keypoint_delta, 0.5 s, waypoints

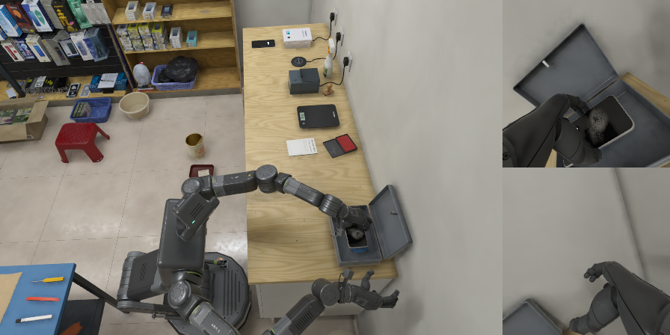R 382 1164 333, 68 42 59, 66 -1 -75, 80, tips 15 0 124, 24 94 125, 6 95 125, -10 40 66, -21 39 60. L 359 1285 594, 10 100 0, -99 10 -5, 72, tips 15 -4 124, 25 -90 126, 6 -91 125, -11 -43 56, -22 -42 51. Base. Camera 2275, -4 81 58, 100 5 0

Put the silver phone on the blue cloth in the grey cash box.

R500500500503500497497500504t500501500i500500500m500500500r500500500l500500500 L505499495515500501485502499t502476499i499515500m499507500r500500500l500500500 B500500500
